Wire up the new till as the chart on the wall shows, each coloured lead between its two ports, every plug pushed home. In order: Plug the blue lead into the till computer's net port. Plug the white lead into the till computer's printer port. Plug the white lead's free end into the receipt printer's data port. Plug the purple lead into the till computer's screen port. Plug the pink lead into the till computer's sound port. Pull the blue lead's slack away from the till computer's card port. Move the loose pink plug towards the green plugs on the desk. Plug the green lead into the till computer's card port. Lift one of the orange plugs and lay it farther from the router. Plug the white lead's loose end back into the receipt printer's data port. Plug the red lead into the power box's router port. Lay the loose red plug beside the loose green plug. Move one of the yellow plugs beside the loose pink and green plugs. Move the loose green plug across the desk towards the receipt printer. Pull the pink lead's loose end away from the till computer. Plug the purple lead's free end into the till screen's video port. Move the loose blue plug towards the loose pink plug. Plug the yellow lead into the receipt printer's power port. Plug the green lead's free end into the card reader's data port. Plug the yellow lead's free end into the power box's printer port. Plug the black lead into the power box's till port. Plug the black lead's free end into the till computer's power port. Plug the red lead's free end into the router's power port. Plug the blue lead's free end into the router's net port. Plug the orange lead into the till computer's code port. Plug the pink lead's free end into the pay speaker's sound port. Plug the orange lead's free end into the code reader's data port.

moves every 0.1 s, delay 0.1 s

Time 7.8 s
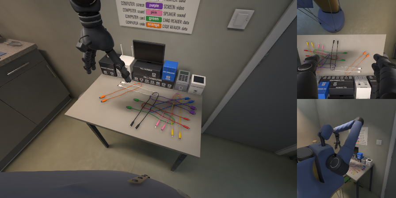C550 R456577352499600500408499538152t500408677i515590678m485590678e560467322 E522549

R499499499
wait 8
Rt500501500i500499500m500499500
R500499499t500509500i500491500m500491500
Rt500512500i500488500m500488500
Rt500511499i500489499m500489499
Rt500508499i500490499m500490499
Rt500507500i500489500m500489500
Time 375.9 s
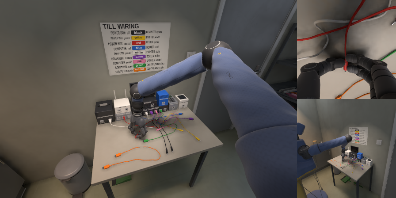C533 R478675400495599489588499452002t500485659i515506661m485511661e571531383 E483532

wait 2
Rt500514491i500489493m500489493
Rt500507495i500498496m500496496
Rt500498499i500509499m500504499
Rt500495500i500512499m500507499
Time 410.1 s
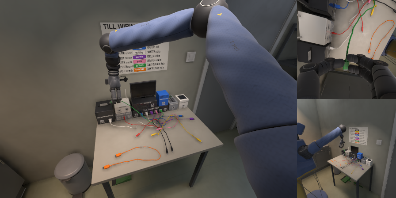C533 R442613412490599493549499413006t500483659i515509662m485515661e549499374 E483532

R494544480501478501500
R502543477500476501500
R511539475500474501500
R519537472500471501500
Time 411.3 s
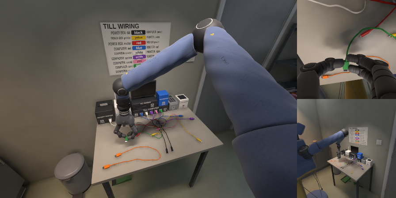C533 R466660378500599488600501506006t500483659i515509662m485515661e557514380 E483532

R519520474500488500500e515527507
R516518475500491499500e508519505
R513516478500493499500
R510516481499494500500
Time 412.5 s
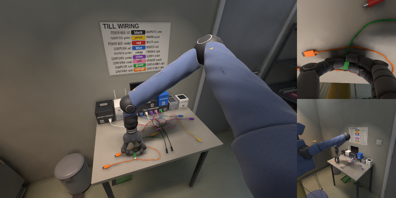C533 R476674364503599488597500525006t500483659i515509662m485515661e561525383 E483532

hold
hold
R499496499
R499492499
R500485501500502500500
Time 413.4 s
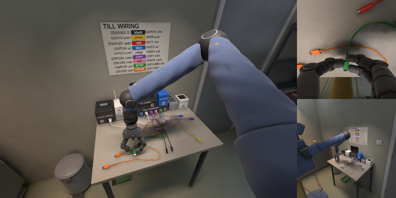C533 R476663367502599488599500515006t500483659i515509662m485515661e567517380 E483532

R498450522500523500500
R496449525500523499500
R493451525500523499500
R491452527500523499500e508481491
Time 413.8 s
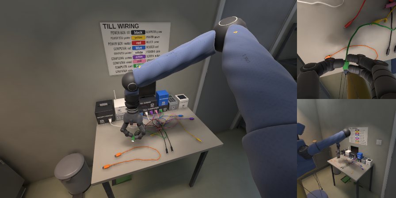C533 R475642377498599488598500481006t500483659i515509662m485515661e575508376 E483532

R490453527500522499500e505482492
R490452527500522499500e503483492
R490451527500522499500e502485493
R490452528500523500500e499484493
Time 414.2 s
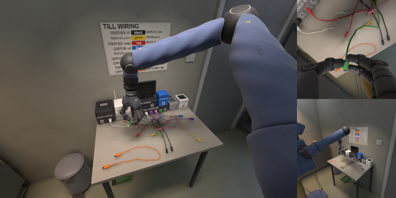C533 R472622389494599489587499450006t500483659i515509662m485515661e577500372 E483532

R488455528501522500500e495486494
R482459529501522499500e486489497
R476464529500522499500e477492500
R468470530500521500500e470495502
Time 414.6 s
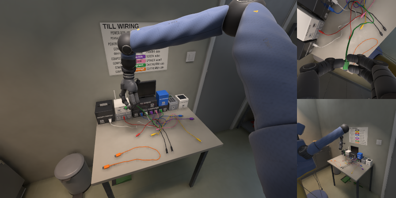C533 R466604402491599491566499424006t500483659i515509662m485515661e572494370 E483532

R464476530501521500500
R461485527501519499500
R461492522501517499500
R461507512501513500500
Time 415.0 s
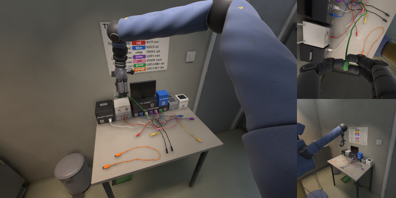C533 R451595414490599494541498409006t500483659i515509662m485515661e556494371 E483532

R463521502502509500500
R465533494502506500500
R464539488501504501500e471525510
R465541486
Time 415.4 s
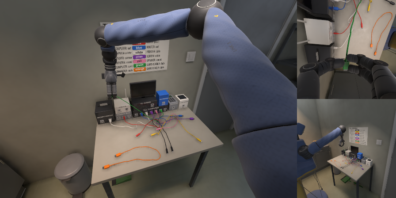C533 R436605416489599496528499404006t500483659i515509662m485515661e543502375 E483532

R467542486501501501500
R471545484
R476546483
R482548481500499500500
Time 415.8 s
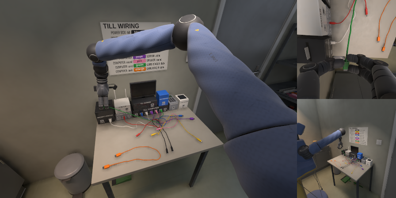C533 R423624410489599496527499404006t500483659i515509662m485515661e532514379 E483532

R487548480500498500500e485529507
R488550479501497501500e486528506
R488548480501498501500
R490544482500498500500
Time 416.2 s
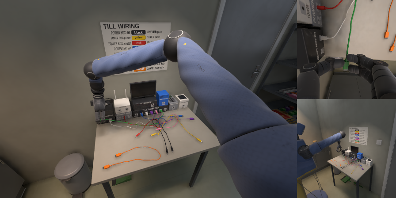C533 R417646402489599496530499405006t500483659i515509662m485515661e526526381 E483532

R491535485500498500500
R494524489
R497513493501499501500
hold
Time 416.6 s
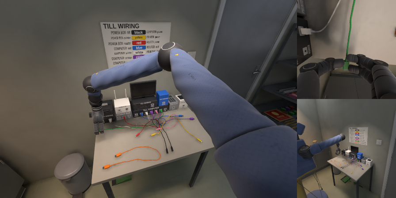C533 R414659397489599496532499405006t500483659i515509662m485515661e523533382 E483532

R500500498
hold
R499499499
hold
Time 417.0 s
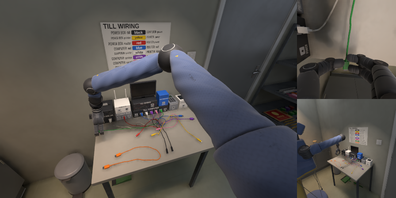C533 R414660397489599496532500405006t500483659i515509662m485515661e523534382 E483532

hold
hold
hold
hold
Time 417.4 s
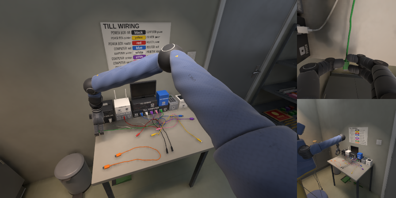C533 R414660397489599496532500405006t500483659i515509662m485515661e523534382 E483532

R500499499
hold
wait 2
R501502497500495500500
R504505495500489500500
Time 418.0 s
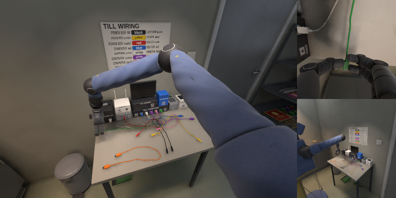C533 R414661397489599496535500406006t500483659i515509662m485515661e523534382 E483532

R508510492500479500500
R511514490500469500500e498497499
R515515486500461501500e495491497
R519513484500457500500e495487496
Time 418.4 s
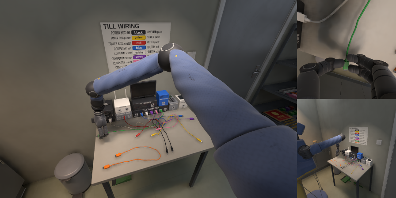C533 R419666393491599492570500428006t500483659i515509662m485515661e523531382 E483532

R523508483500456500500
R524503484500458500500
R527501483499461500500
R529499483499466500500
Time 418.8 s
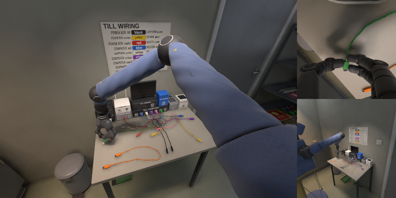C533 R429669386498599488598500482006t500483659i515509662m485515661e523523380 E483532

R531497483500473500500e517494502
R532496483500478500500e522498504
R533497483499482500500
R533497483499484499500
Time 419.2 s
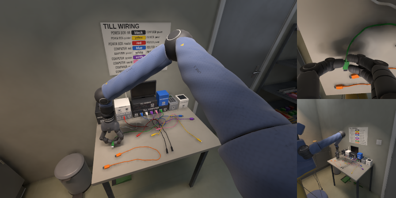C533 R443669379501599488599501517006t500483659i515509662m485515661e531520380 E483532

R533497483500487499500e523496502
R533497482500491499500e532508506
R534499483499494500500e534510506
R533500483499496500500e529504503
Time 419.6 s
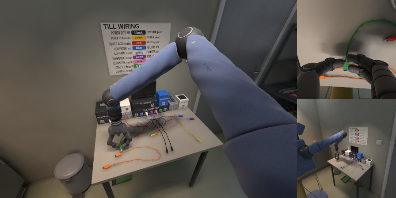C533 R457668372503599489595501532006t500483659i515509662m485515661e544520382 E483532

R530501484500498499500
R527503483
R523506484
R519509486500501500500
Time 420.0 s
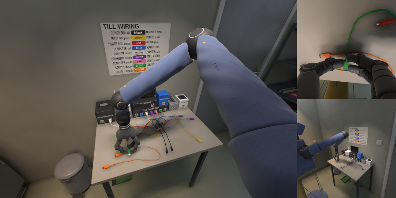C533 R469670365504599489594500533006t500483659i515509662m485515661e553520382 E483532

R513510490
R508509493499501499500
R504506496
R501504498
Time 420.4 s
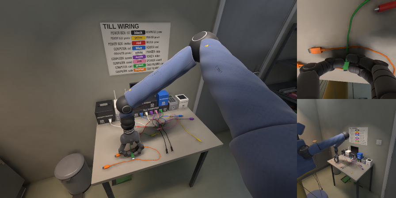C533 R473674362504599488595500532006t500483659i515509662m485515661e555523383 E483532

hold
hold
hold
hold
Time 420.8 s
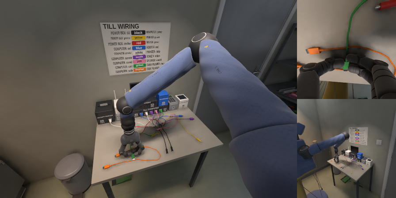C533 R473675362504599488595500532006t500483659i515509662m485515661e555523383 E483532

hold
hold
hold
hold
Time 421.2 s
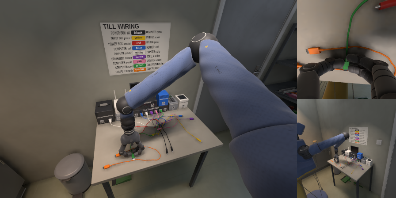C533 R473675362504599488595500532006t500483659i515509662m485515661e555523383 E483532

hold
R499496500501501500500
R497492502501502500500
R493486505500505500500
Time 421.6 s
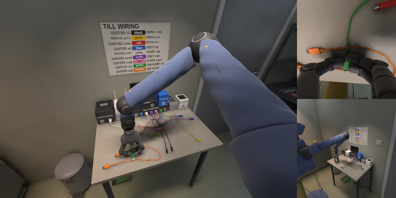C533 R472673363504599489595500531006t500483659i515509662m485515661e555523383 E483532

R489481509500508500500
R481478514501515500500
R472476519501522500500e494494498
R465477523500529500500e490497499
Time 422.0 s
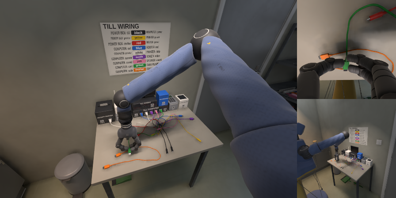C533 R465665369501599488600500510006t500483659i515509662m485515661e555519382 E483532

R461477526500533500500e490503501
R459480527500534500500e488509503
R458483527501534500500e484510503
R457487527501534500500e480513503
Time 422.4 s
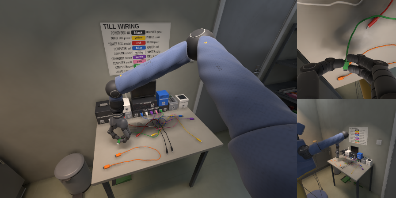C533 R448657381496599489592500462006t500483659i515509662m485515661e549521382 E483532

R456490527501534500500e476516503
R456494526501534500500e472516502
R456496525501533500500
R460502520501530500500
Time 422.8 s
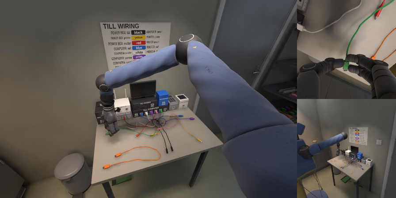C533 R430654393491599492563499422006t500483659i515509662m485515661e537527383 E483532

R466507514501525500500
R475516506501518500500
R482522499502513501500
R493524494501508501500
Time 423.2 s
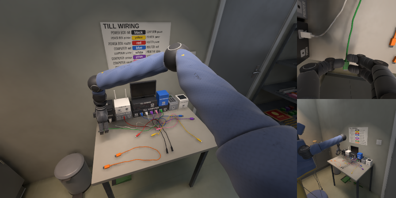C533 R419660397490599495538499407006t500483659i515509662m485515661e529536384 E483532

R502522491501505501500
R510521490
R513519490e509511503
R512516493
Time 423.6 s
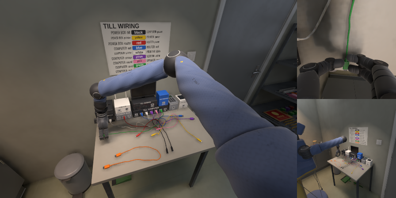C533 R422670394489599496533500406006t500483659i515509662m485515661e531541385 E483532

R508513495
R504509497
R501505498
hold
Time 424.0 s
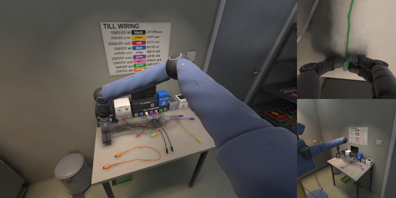C533 R424674393489599496533500406006t500483659i515509662m485515661e533544385 E483532

hold
Rm500487493
Rt500511493i500492494m500491495
Rt500501498i500504497m500500498
Rt500495499i500512498m500506499
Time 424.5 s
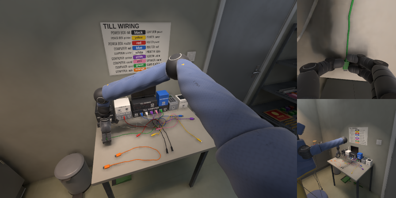C533 R424674393488599496533500406007t500483659i515510661m485515661e533544386 E483532

Rt500493500i500513499m500507500
Rm500506500
Ri500504500m500503500
Rt500499500i500501500
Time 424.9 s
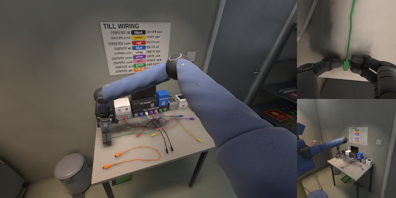C533 R424674393489599496533500406023t500477659i515522660m485522660e533544386 E483532

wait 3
R500496499
R500492499
R501485499
R503479499t500501500
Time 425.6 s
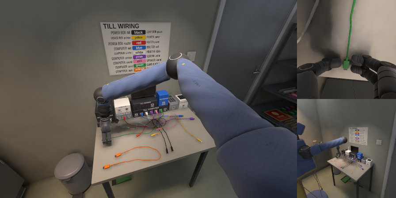C533 R425672393488599496533500406023t500476659i515522660m485522660e534542385 E483532

R510472502500501500500t500503499i500498499m500498499
R519468504t500503500i500497500m500497500
R531470507500501500500t500504498i500497499m500497499e534481500
R541475509499502500500t500508496i500494497m500494497e543485500
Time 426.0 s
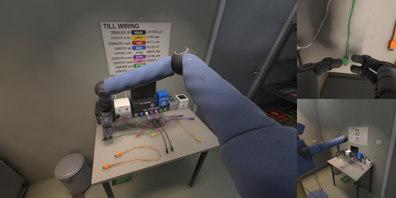C533 R431661394488599497532501405018t500479658i515520660m485520660e544535385 E483532

R549483511499503501500t500501500i500499500m500499500e551490499
R555491512499503501500t500504499i500496499m500496499e556497498
R556496513499502501500t500496503i500502502m500502502e556500496
R556497513499502501500e556501494
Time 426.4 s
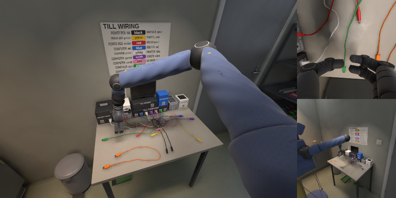C533 R452655399486599496529501404010t500484657i515516658m485517658e567531384 E483532

R556497513499503501500e556501491
R557497512499503501500e555502489
R557498513499503501500e554503487
R557497513500503501500e552503485
